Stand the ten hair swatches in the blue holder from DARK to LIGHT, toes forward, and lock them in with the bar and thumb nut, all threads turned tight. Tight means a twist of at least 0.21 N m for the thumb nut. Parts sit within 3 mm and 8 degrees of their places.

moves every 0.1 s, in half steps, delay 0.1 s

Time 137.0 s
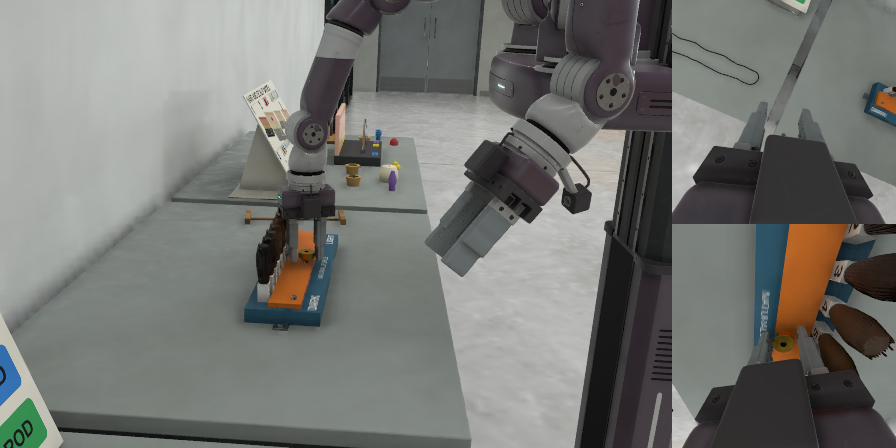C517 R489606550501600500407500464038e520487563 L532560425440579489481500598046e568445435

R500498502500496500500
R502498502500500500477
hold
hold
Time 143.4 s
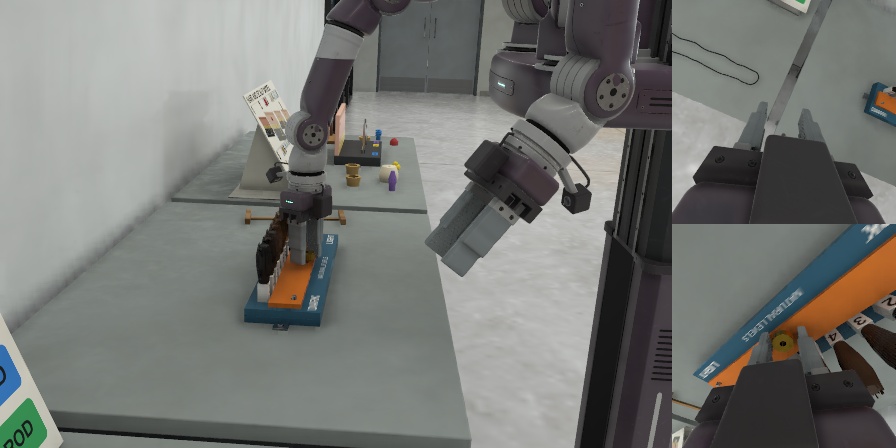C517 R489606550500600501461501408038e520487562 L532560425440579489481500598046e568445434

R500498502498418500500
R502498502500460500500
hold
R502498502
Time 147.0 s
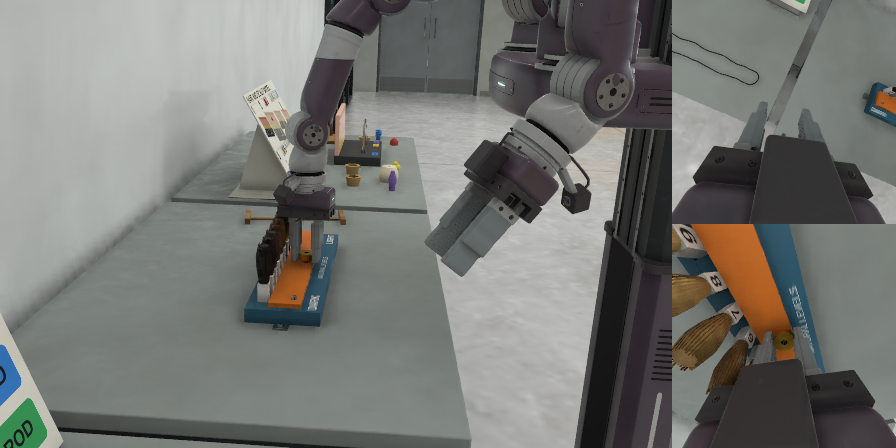C517 R489606550500600500591499458028e520487563 L532560425440579489481500598046e568445434

R500496502502584502500
R500496502500540502500
hold
hold
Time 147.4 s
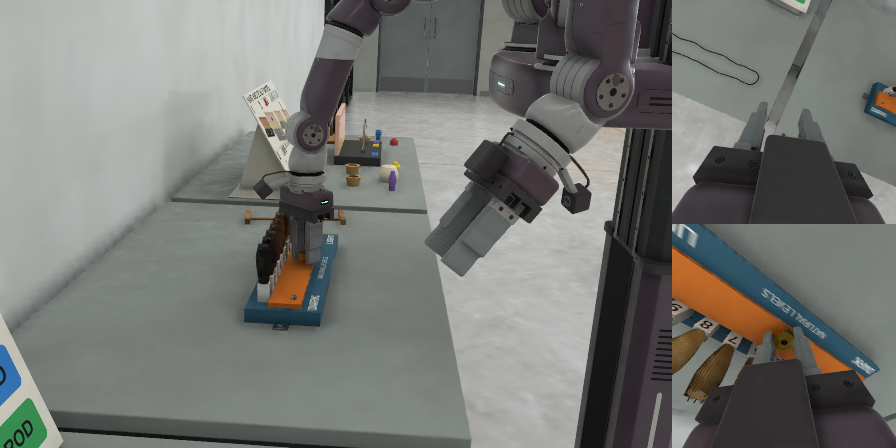C517 R489606550500600500568500427028e520487563 L532560425440579489481500598046e568445434

R500496500500500500510
hold
hold
hold
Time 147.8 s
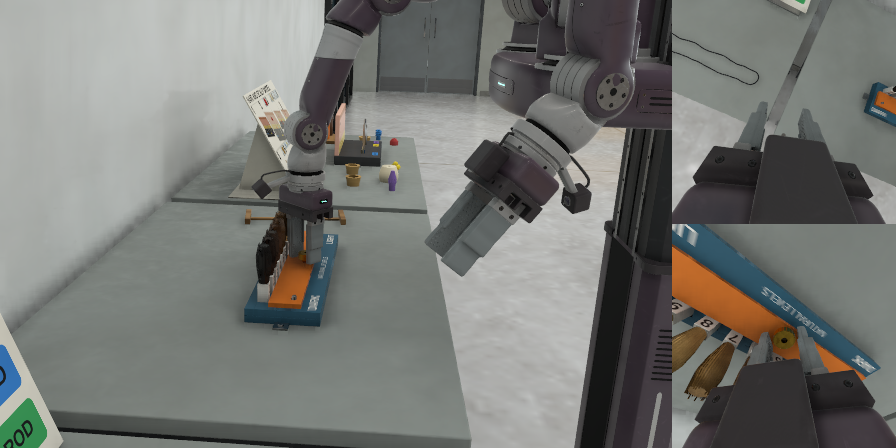C517 R489606550500600500568500427038e520487563 L532560425440579489481500598046e568445434

R503498504500492502500
R503498504500456500500
R502498502500418500500
R502500502500398500500
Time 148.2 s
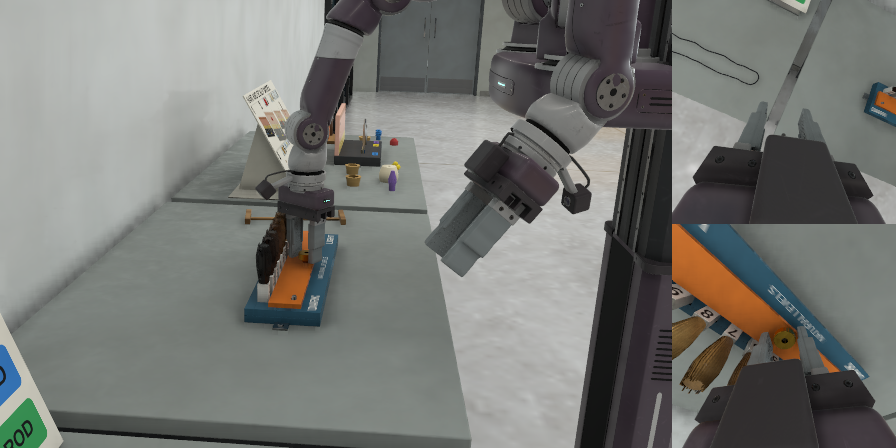C517 R489606550500600501592500460038e520487562 L532560425440579489481500598046e568445434

R502498502498394500500
R502498502498394498500
R502498502500394500500
R502500502500394500500
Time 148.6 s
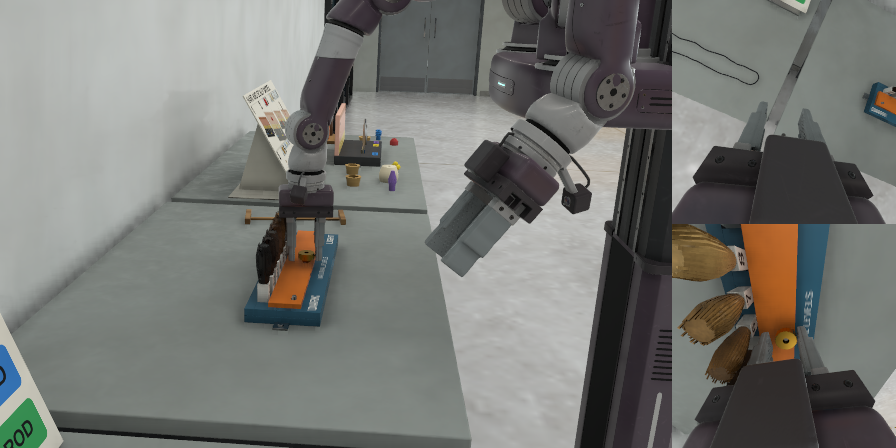C517 R489606550500600500593500537038e520487563 L532560425440579489481500598046e568445434

R502498502500394500500
R503498504500394500500
R502498502500394500500
R502498502500394498500
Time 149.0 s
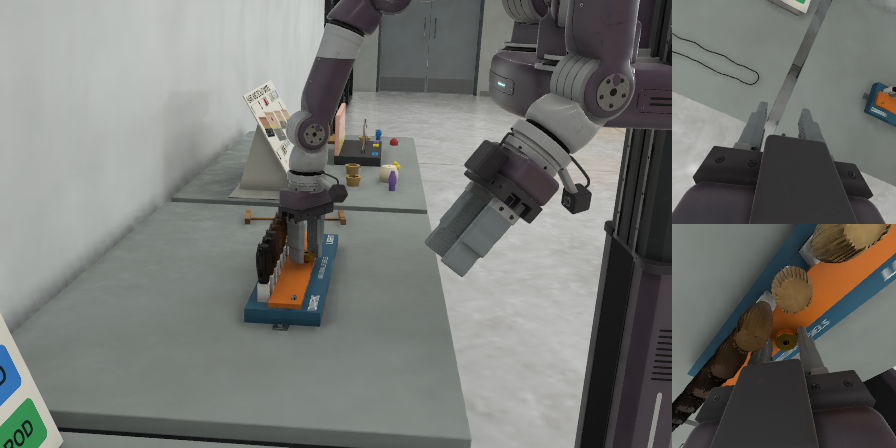C517 R489606550499600500548500588038e520487563 L532560425440579489481500598046e568445434

R502498502500394498500
R502498502500396500500
R500498502498396500500
R502498502498394500500
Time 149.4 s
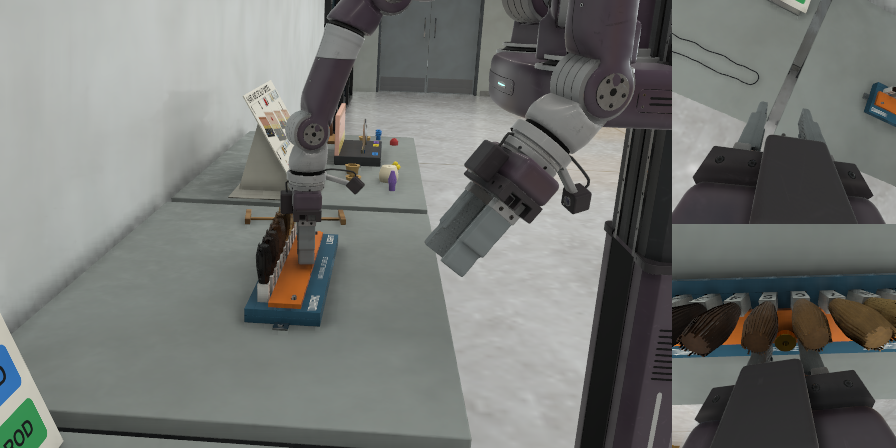C517 R489606550500600500473500596038e520487563 L532560425440579489481500598046e568445434

R502498502500394500500
R502498502500394500500
R502498502500394500500
R500498502500394500500
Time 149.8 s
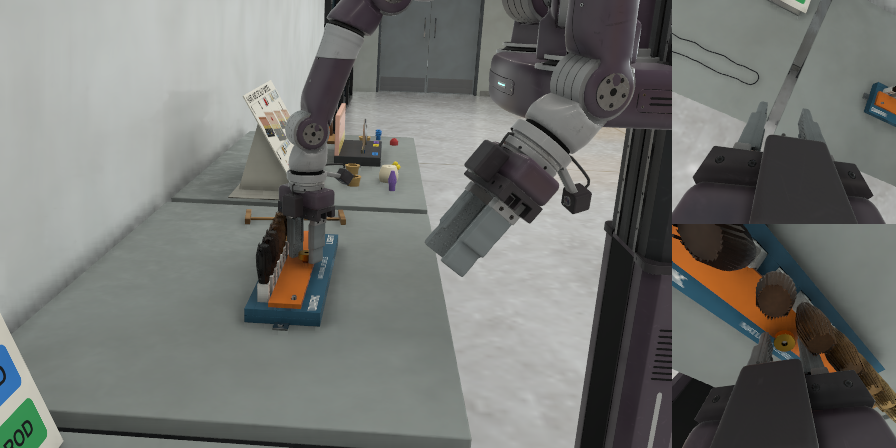C517 R489606550500600500412500548038e521487563 L532560425440579489481500598046e568445434

R500498500500394500500
R502498502500394500500
R502498502498394500500
R502498502498396500500
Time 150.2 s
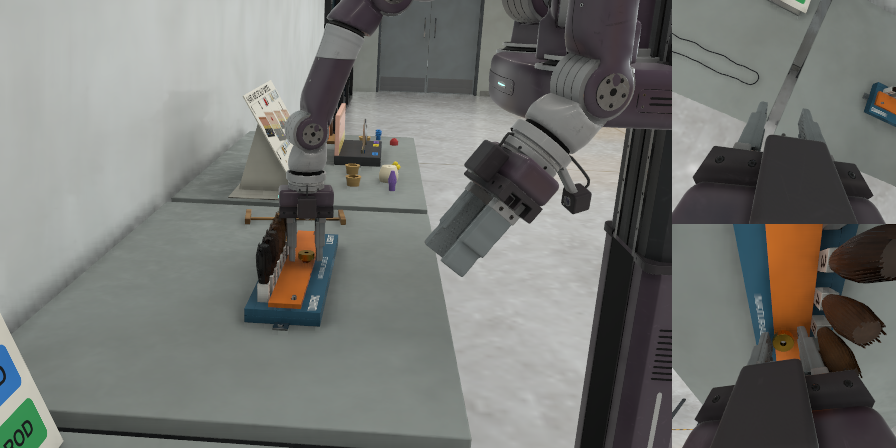C517 R489606550500600500404500472038e521487563 L532560425440579489481500598046e568445434

R502498502500396500500
R502498502500394500500
R500500502500394500500
R500500502498394500500
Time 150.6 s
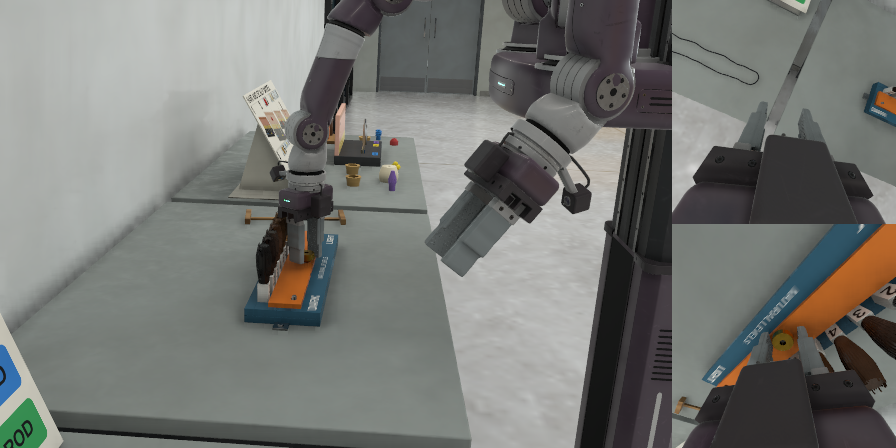C517 R489606550500600500452501412038e521487563 L532560425440579489481500598046e568445434

R502498502498402500500
R502496502500438500500
R502498502
hold
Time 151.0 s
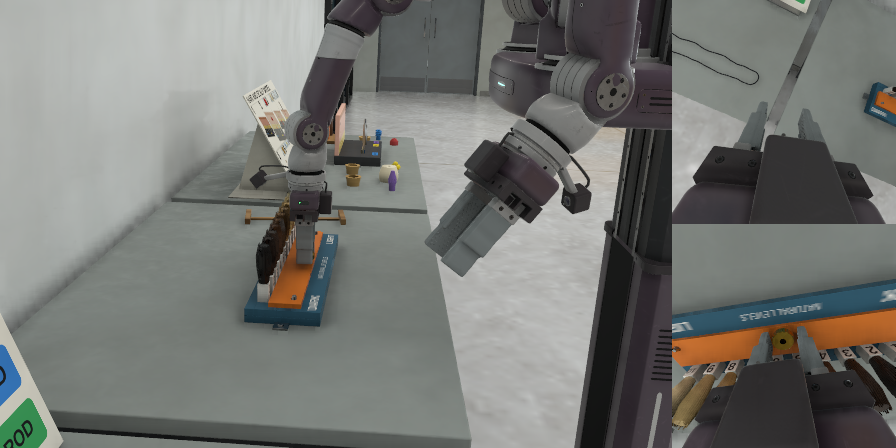C517 R489606550500600501497501400038e521487563 L532560425440579489481500598046e568445434

R502500502498500500477
hold
R502498500
hold
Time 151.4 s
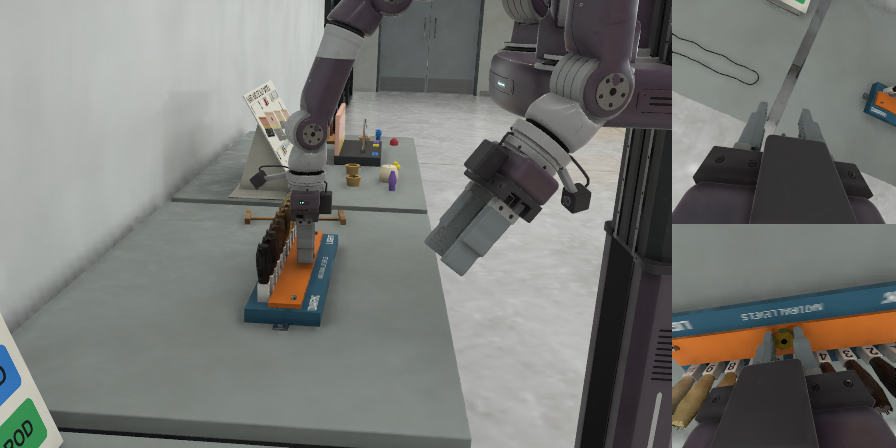C517 R489606551500600500497500400028e521487563 L532559425440579489481500598046e568445434

R502498500500508500500
R502498500500544500500
R502498500500584502500
R502498498500602502500
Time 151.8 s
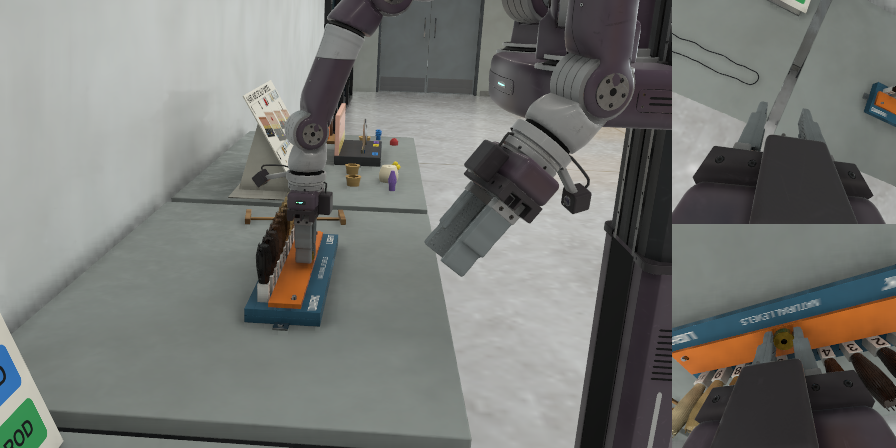C517 R489606551500600500467500406028e521487563 L532560425440579489481500598046e568445434

R502498498500606500500
R502498498500608500500
R502498498500608500500
R501498496500608500500
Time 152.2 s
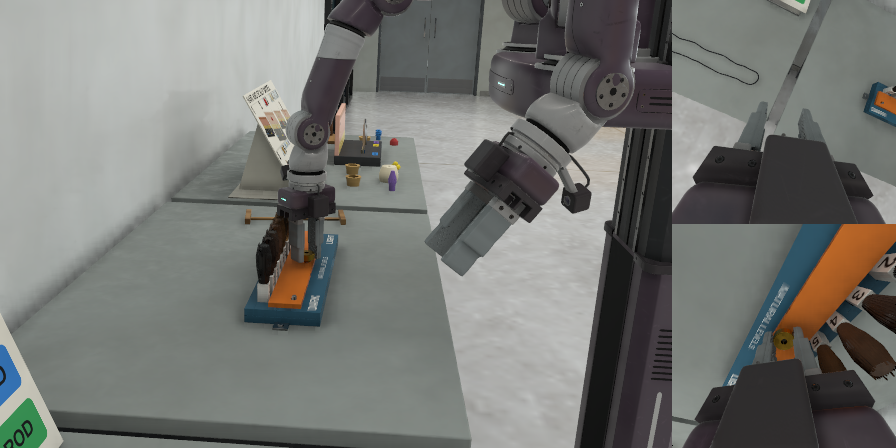C517 R489606551500600500406500465028e521487563 L532560425440579489481500598046e568445434

R499498496500608500500
R499498496500608500500
R499498496500608500500e493498497
R499498496500608500500
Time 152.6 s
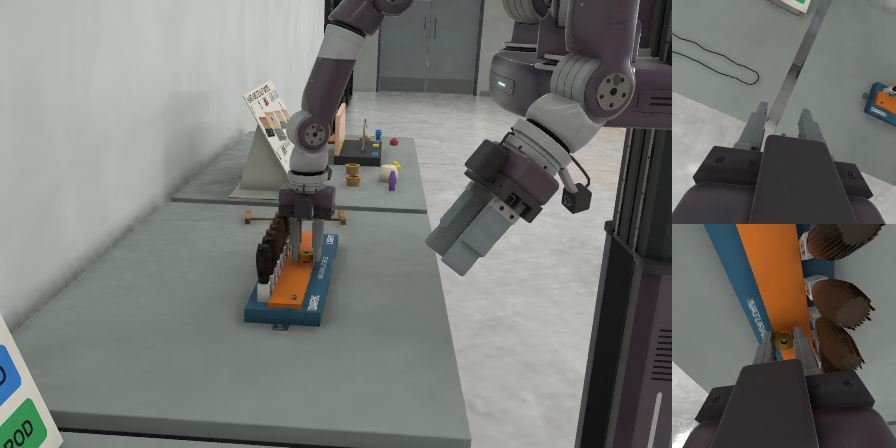C517 R490606551500600501406500533028e521487563 L532559425440579489481500598046e568445434

R497498496498606500500
R497498496498606502500
R497498496498608502500
R497498496498608502500
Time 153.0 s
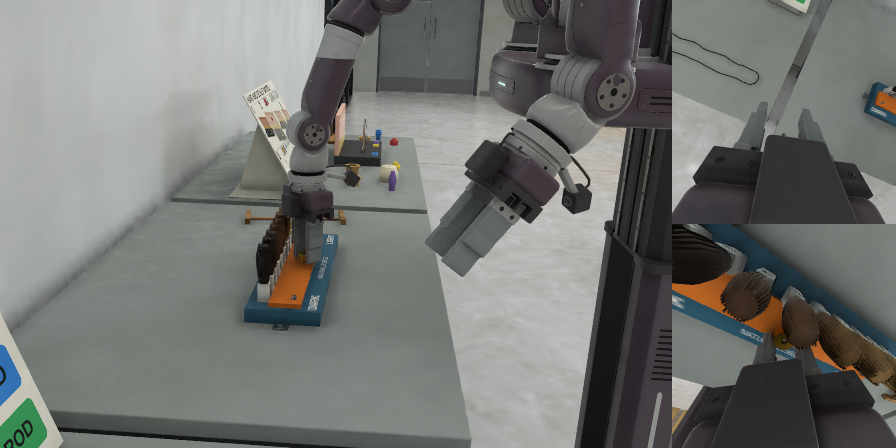C517 R490606551501600501456500590028e520487563 L532560425440579489481500598046e568445434

R495496497498608502500
R495496497500608502500
R496496499500608502500
R496496499500606502500
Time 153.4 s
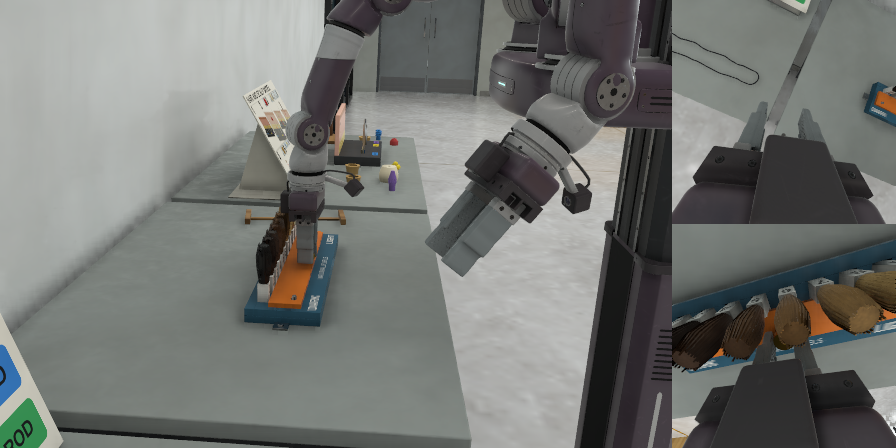C517 R490606551501600500533499594028e520487563 L532560425440579489481500598046e568445434

R496496499501608504500
R496496499501608504500
R496496501500608502500
R498496500500608502500
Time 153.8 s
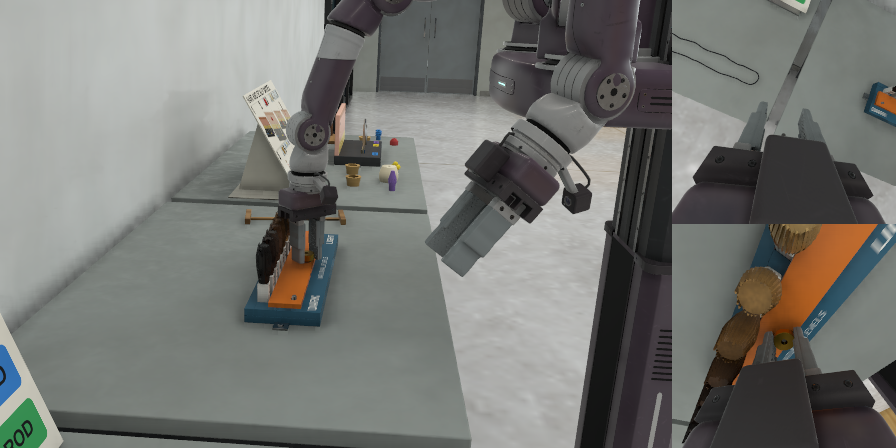C517 R490606550500600500590499544027e520487563 L532560425440579489481500598046e568445434

R498496500500608502500
R498496500500608502500
R498496500500608502500
R498496500500606502500
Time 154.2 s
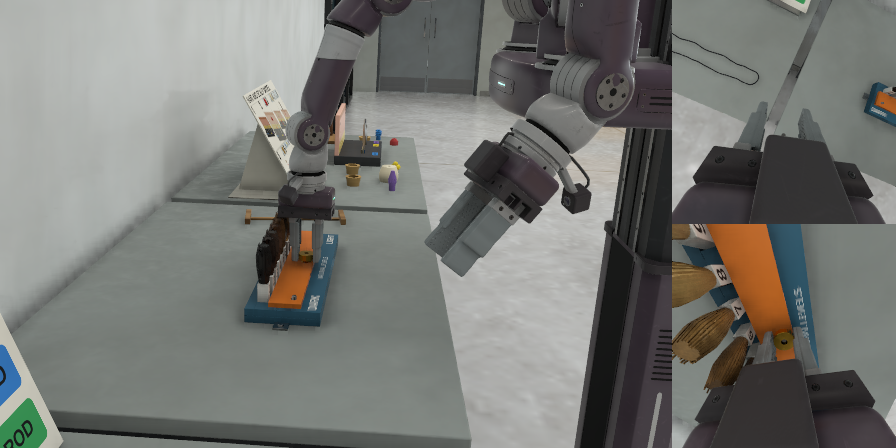C517 R489606550500600500594500466027e521487563 L532560425440579489481500598046e568445434

R500496500500598502500
R500496500500562502500
R500496500500524502500
hold
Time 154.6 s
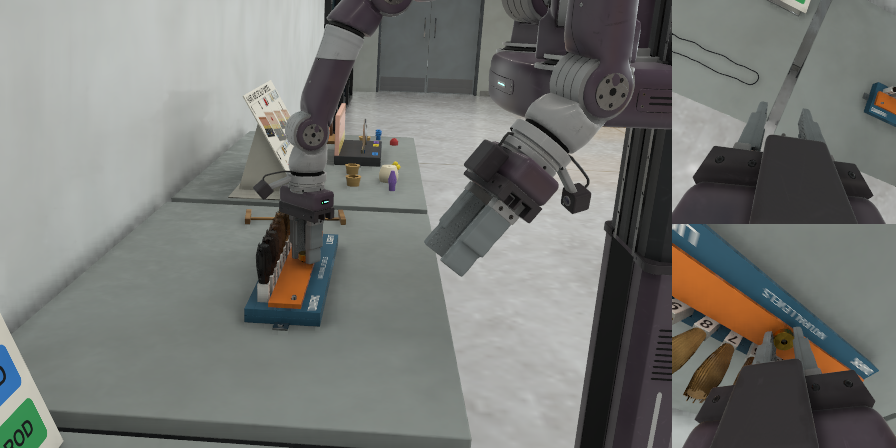C517 R489606550500600500568500427027e521487563 L532560425440579489481500598046e568445434

hold
R500496500500498500510
hold
R502498502500492502500
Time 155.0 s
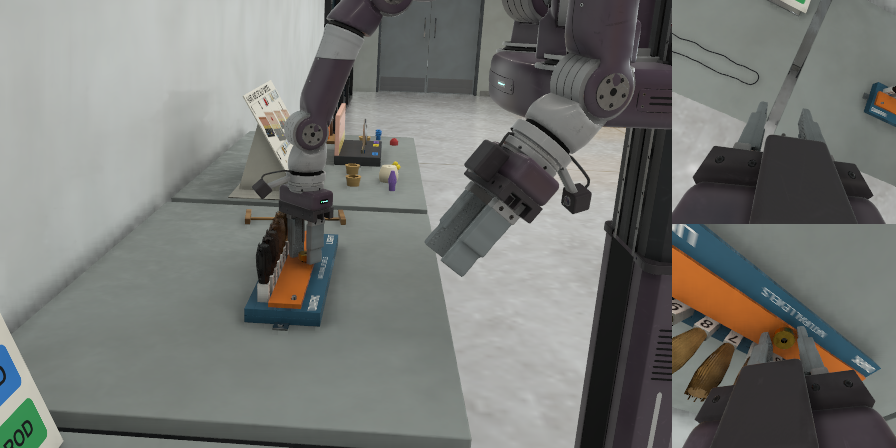C517 R489606550501600500569500427037e521487563 L532560425440579489481500598046e568445434

R503498504500456502500
R503498504500418500500
R502498502500398500500
R502498502498394500500
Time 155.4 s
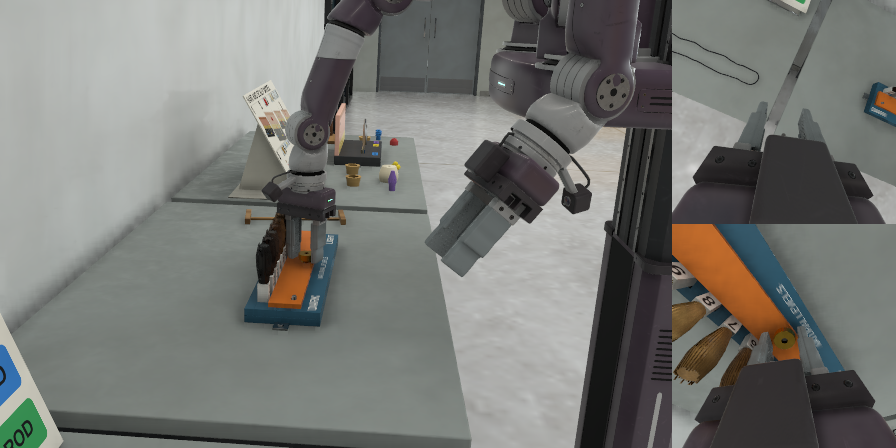C517 R489606550500600501595500470037e521487562 L532560425440579489481500598046e568445434

R500498502498394498500
R500498502500394498500
R502498502500394500500
R502498502500394500500
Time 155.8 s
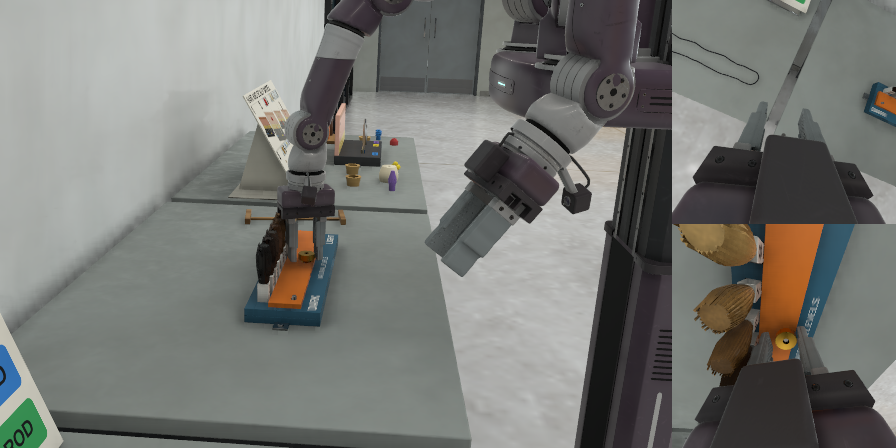C517 R489606550500600500589500546037e521487563 L532560425440579489481500598046e568445434

R502500502500394500500
R502500502500394500500
R502498502498396500500
R502498502498396500500
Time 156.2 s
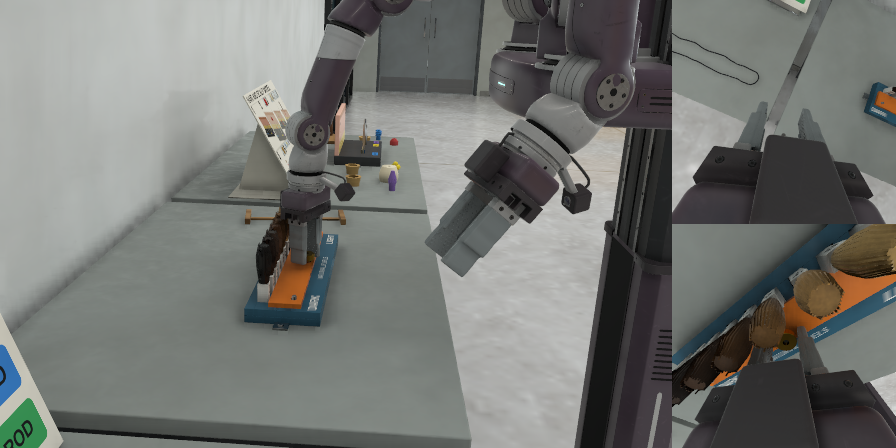C517 R489606550500600500530500595037e521487563 L532560425440579489481500598046e568445434

R502498502500394500500
R502498502500394500500
R502498502500394500500
R502498502500394500500
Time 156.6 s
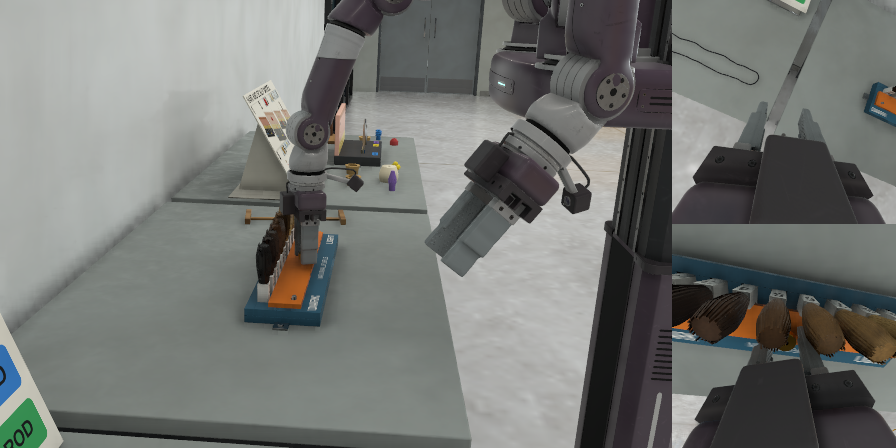C517 R489606550500600500454500589037e521487563 L532560425440579489481500598046e568445434

R500498502500394500500
R500498502500394500500
R502498502500394500500e495498497
R502498502500394500500
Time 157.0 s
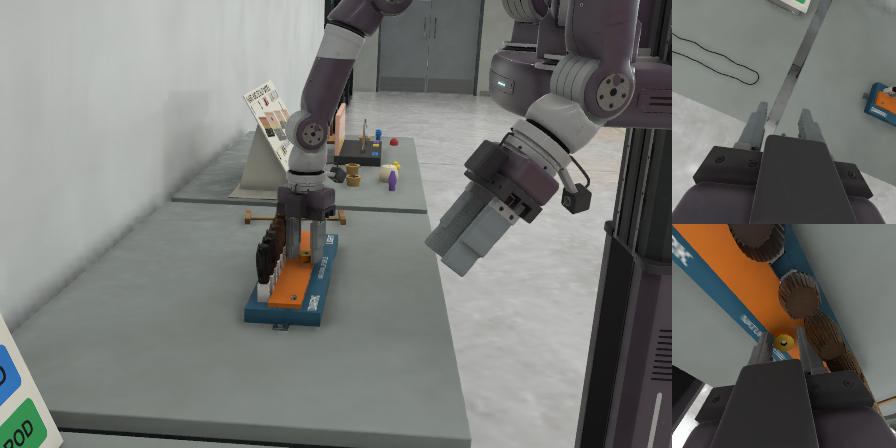C517 R489606550500600500402500521037e521487563 L532560425440579489481500598046e568445434

R502498502500394500500
R502498502500394500500
R502498502500396500500
R502498502500396500500
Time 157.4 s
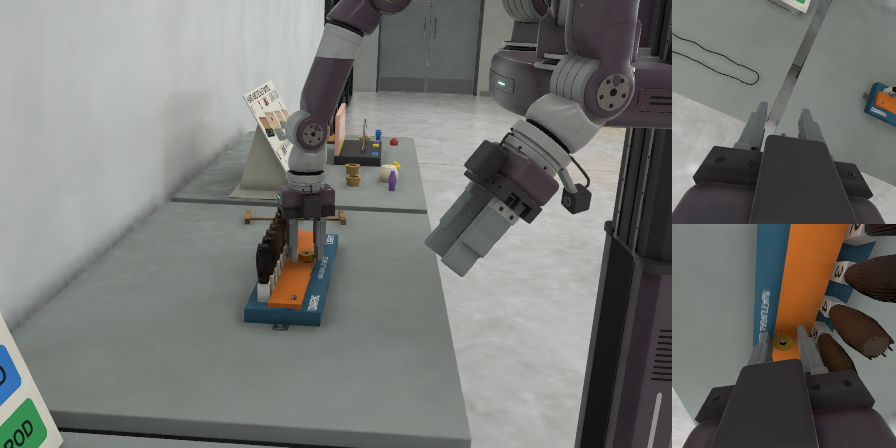C517 R489606550500600500411501454037e520487563 L532560425440579489481500598046e568445434

R500498502498394500500
R500498502498394500500
R502498502500394500500
R502498502500402500500
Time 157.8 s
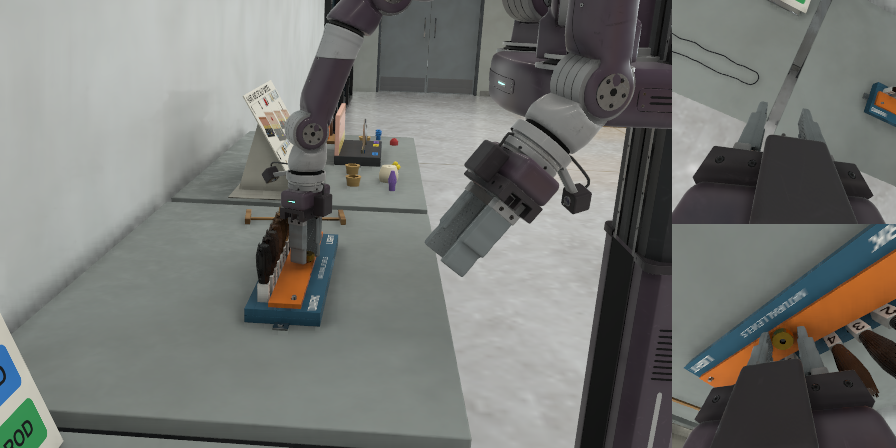C517 R489606550500600501479501402037e521487563 L532560425440579489481500598046e568445434

R502500502498438500500
hold
R502498502500496500500
R502498502500500500477
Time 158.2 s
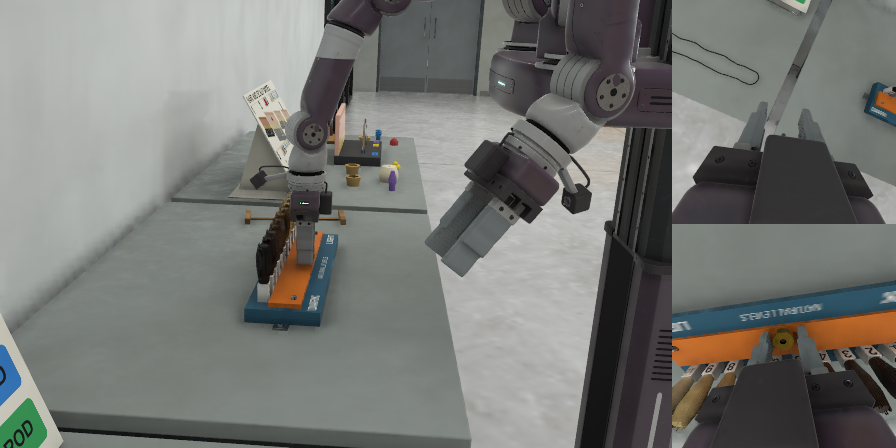C517 R489606550500600500497500400037e521487563 L532560425440579489481500598046e568445434

hold
hold
hold
R502498500500508500500
R502498500500544500500
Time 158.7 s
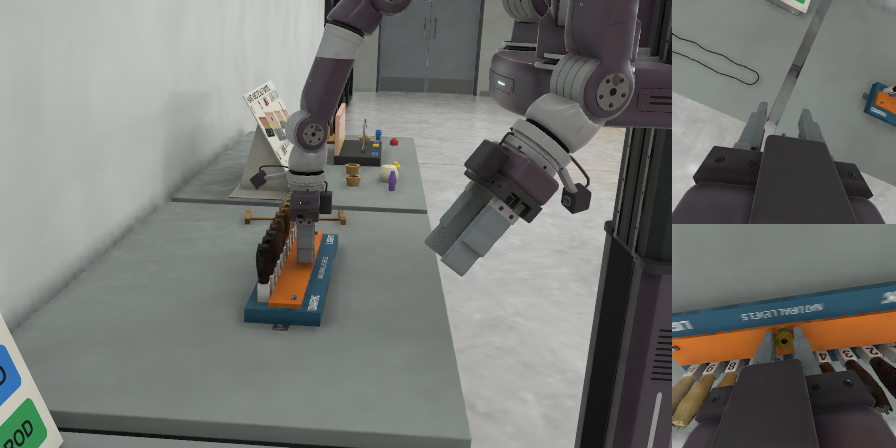C517 R489606551500600500497500400027e521487563 L532560425440579489481500598046e568445434

R502498500500584500500
R502498498500602500500
R502498498500606500500
R502498498500608500500
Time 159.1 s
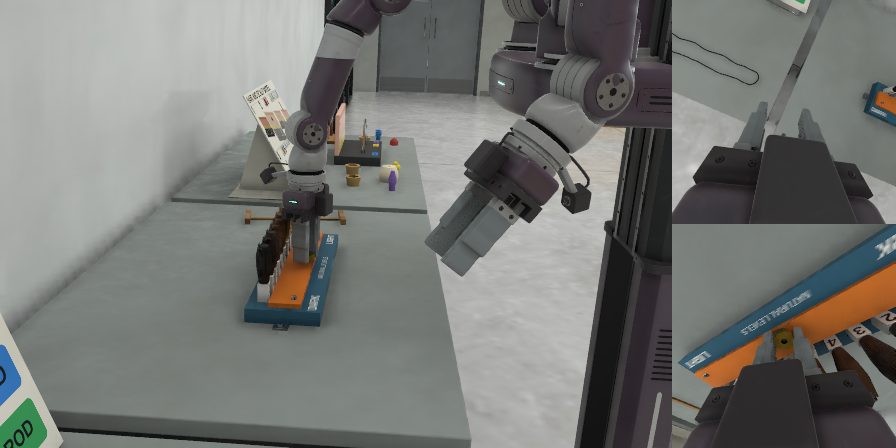C517 R489606551500600500434500425027e521487563 L532559425440579489481500598046e568445434

R502498498502608500500
R501498496502608500500
R499498496500608500500
R499498496498608500500
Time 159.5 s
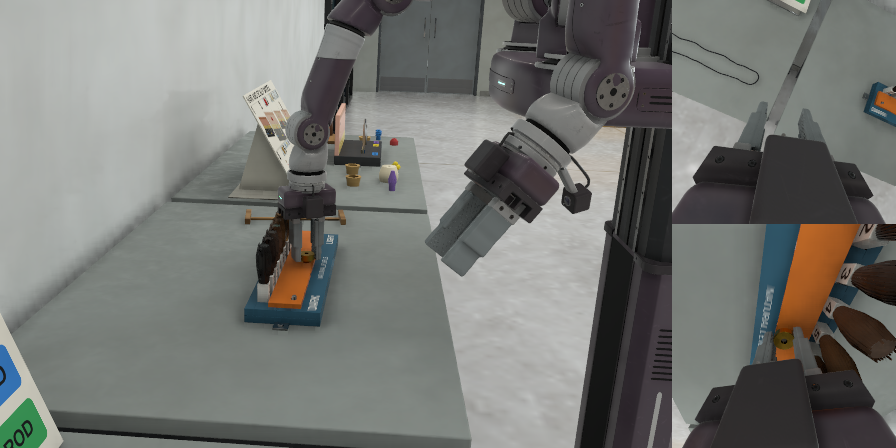C517 R489606551500600501401501485027e521487563 L532560425440579489481500598046e568445434

R498498498500606502500
R498498500500606502500
R500498500500608502500
R500498500498608502500
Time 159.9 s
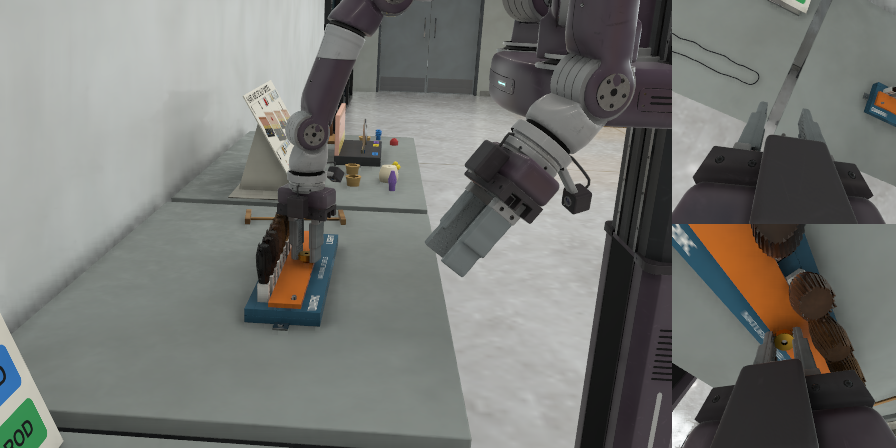C517 R489606551500600500419500558026e521487563 L532560425440579489481500598046e568445434

R500498500498608502500
R500498500500608502500
R500498500500606502500
R500498500500606502500
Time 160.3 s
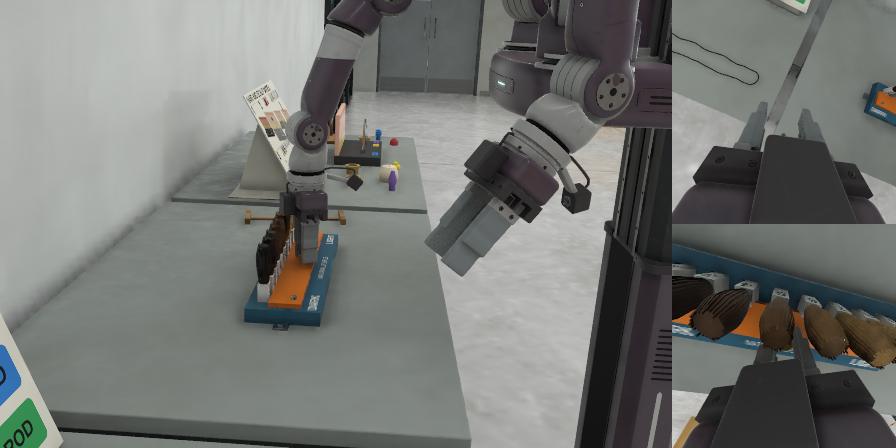C517 R489606551500600500485500599026e521487563 L532560425440579489481500598046e568445434

R500498498500606502500
R500498498500606502500
R500496498500606502500
R500496498502606502500e495496495
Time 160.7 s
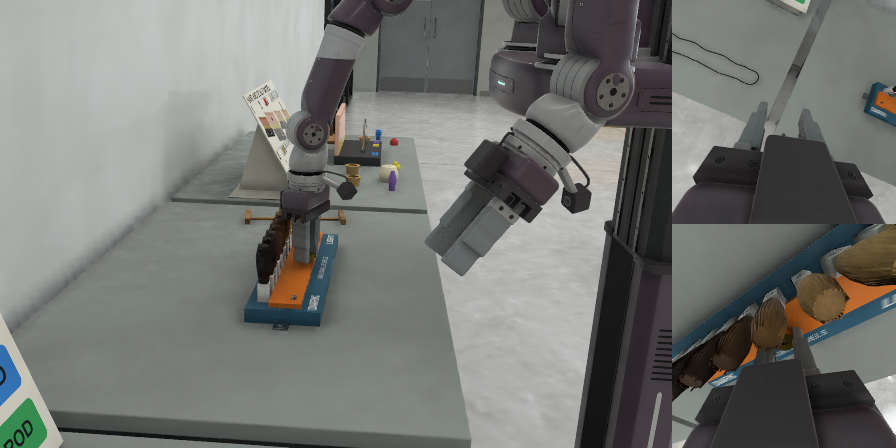C517 R489606551500600500567500575026e521487563 L532559425440579489481500598046e568445434

R500496498502608500500
R500496498500606500500
R500496498500606500500
R500496498500606502500
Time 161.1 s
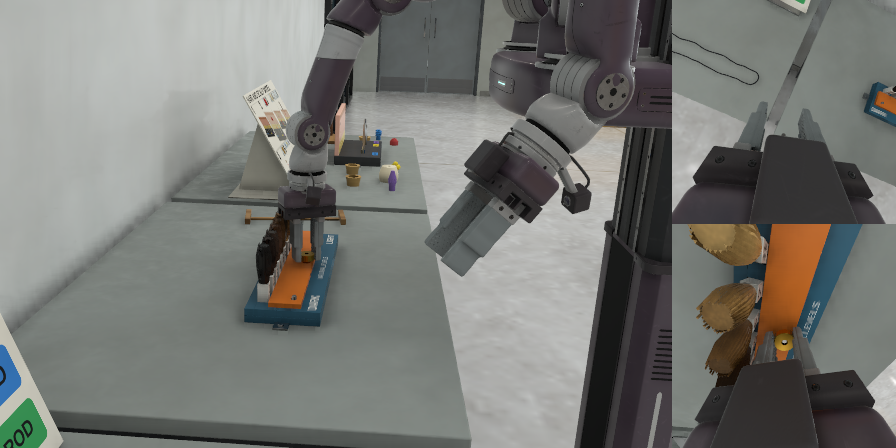C517 R489606551500600500599500515026e520487563 L532560425440579489481500598046e568445434

R500496498500606502500
R499496496500606502500
R497496496500600502500
R497496496500564502500
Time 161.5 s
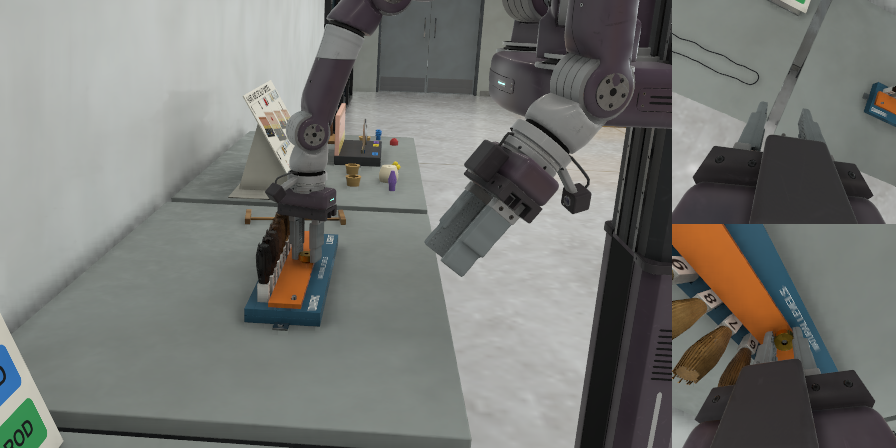C517 R490606551500600500581500441026e520487563 L532560425440579489481500598046e568445434

hold
hold
hold
R498496498500500502512
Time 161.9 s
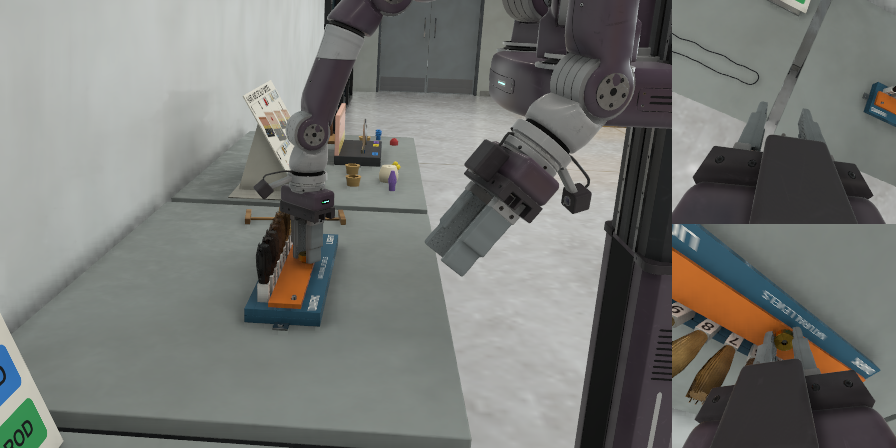C517 R490606551501600500568500427026e520487563 L532560425440579489481500598046e568445434

hold
hold
hold
R503498504498476500500
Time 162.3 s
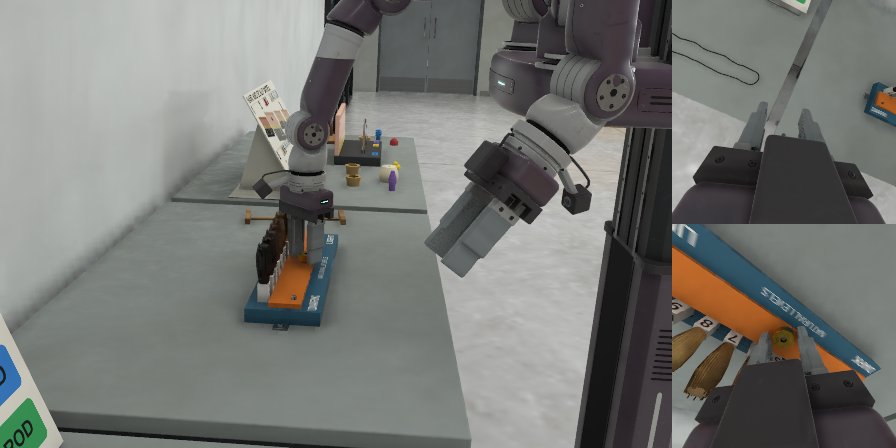C517 R489606550500600501568501427038e520487562 L532560425440579489481500598046e568445434

R502498502498434500500
R502498502500406500500
R502498502500396500500
R502498502500394498500
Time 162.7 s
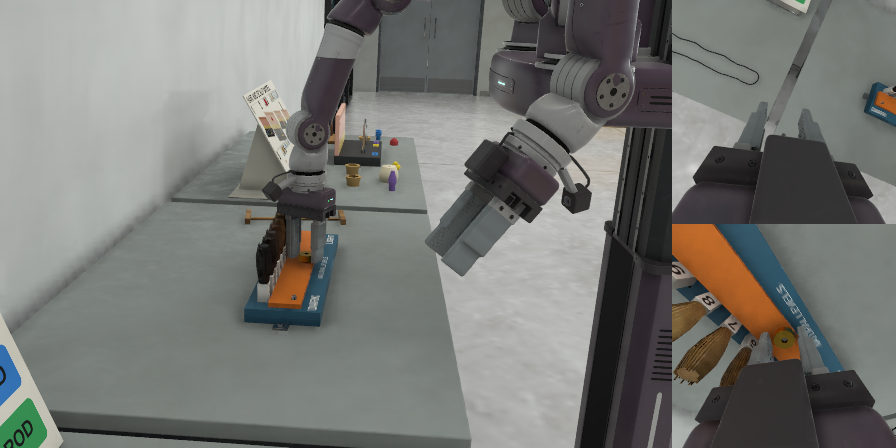C517 R489606550500600500598500479038e521487562 L532560425440579489481500598046e568445434

R500498502500394498500
R500500502500394500500
R502500502498394500500
R502498502498394500500
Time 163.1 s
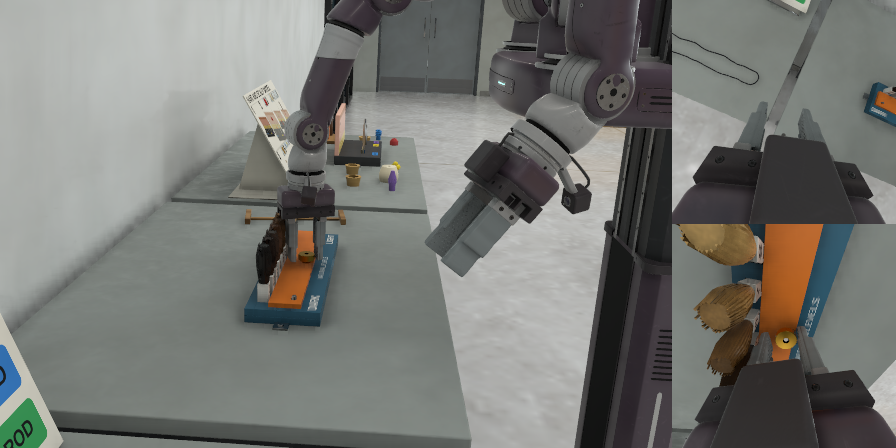C517 R489606550500600500589500546038e521487563 L532560425440579489481500598046e568445434

R502498502500394500500
R502498502500394500500
R502498502500394500500
R500498502500394500500
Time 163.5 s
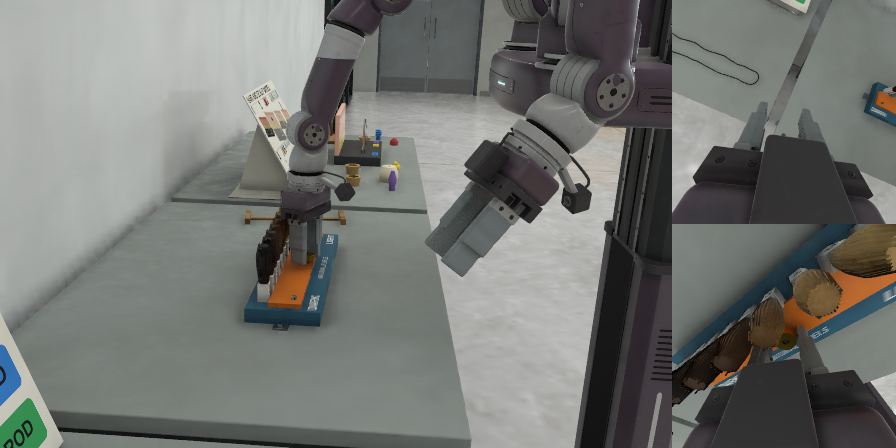C517 R489606550500600500530500595038e521487563 L532560425440579489481500598046e568445434

R502498502500394500500
R502498502500396498500
R502498502500394498500
R502498502500394500500
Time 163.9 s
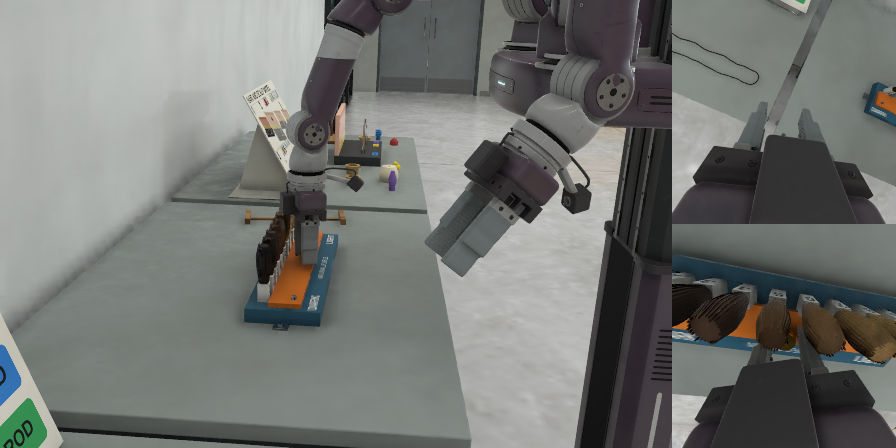C517 R489606550501600500446500584038e521487563 L532560425440579489481500598046e568445434

R500498502498394500500
R502498502498394500500
R502498502500394500500
R502498502500394500500
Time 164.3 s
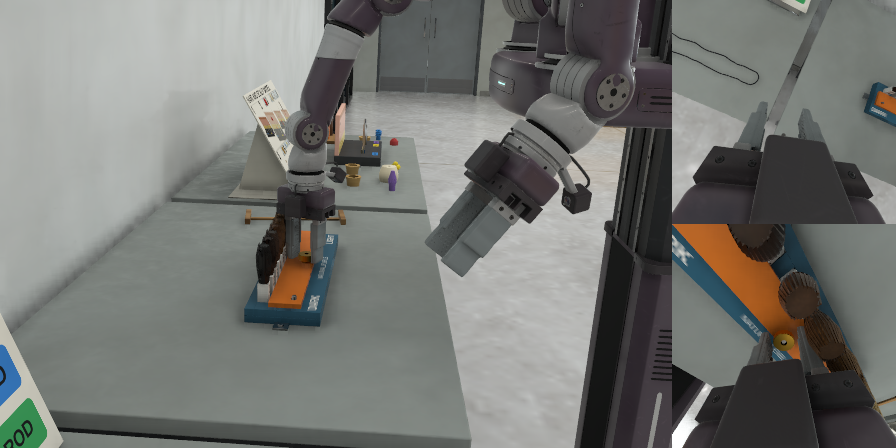C517 R489606550500600500405500530038e521487563 L532560425440579489481500598046e568445434

R502498502500394500500
R500498502500394500500
R500498502498394500500
R502500502498396500500
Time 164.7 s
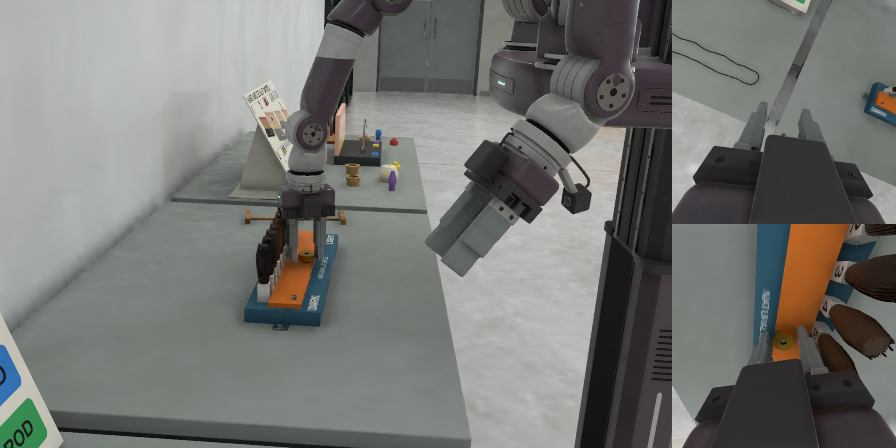C517 R489606550501600500411501454038e521488563 L532560425440579489481500598046e568445434

R502498502500396500500
R502498502500394500500
R502498502498394500500
R502498502498418500500e493496497
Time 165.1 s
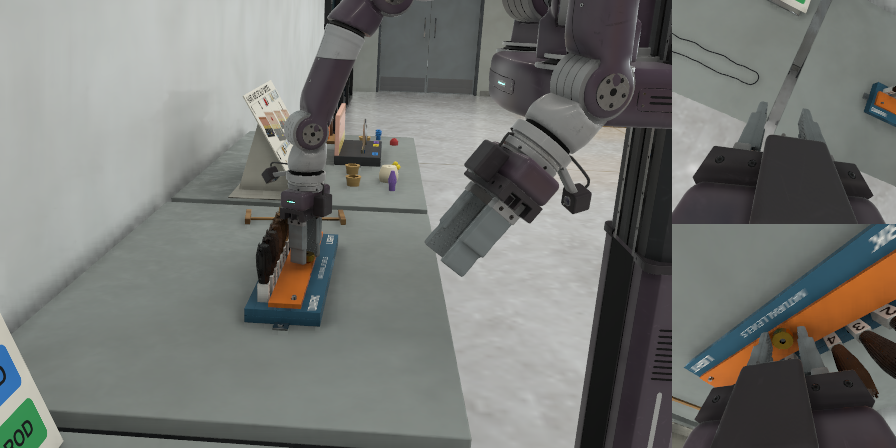C517 R489606550501600500470501405038e521488563 L532560425440579489481500598046e568445434

R502498502500460500500
hold
hold
R500498502498500500477
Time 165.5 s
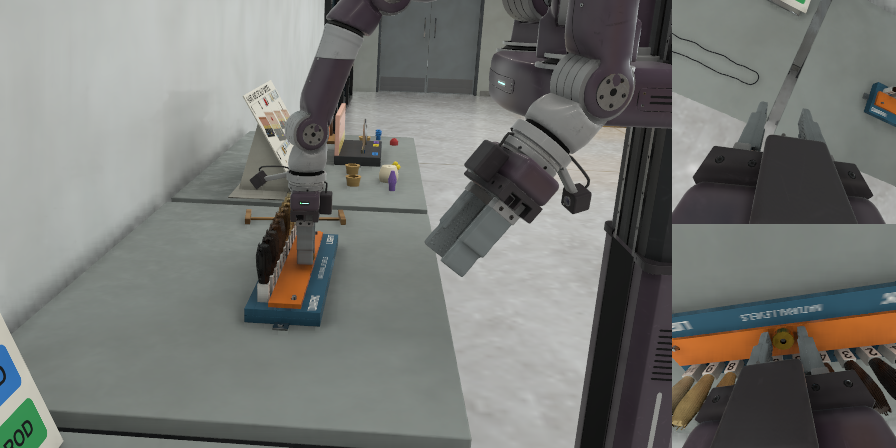C517 R489606550501600500497501400038e520487562 L532560425440579489481500598046e568445434

hold
hold
hold
R502498500500524502500
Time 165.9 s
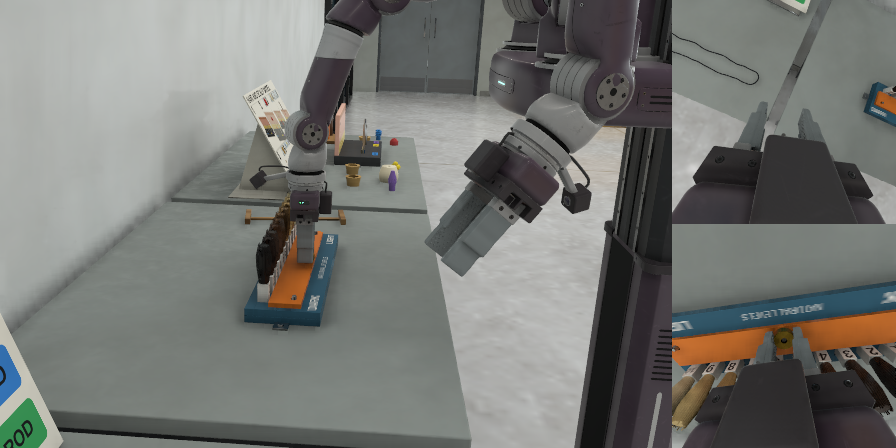C517 R489606551501600500497500400026e520487563 L532559425440579489481500598046e568445434

R502498500500566502500
R502498500500596500500
R502498498500608500500
R502498498500608500500
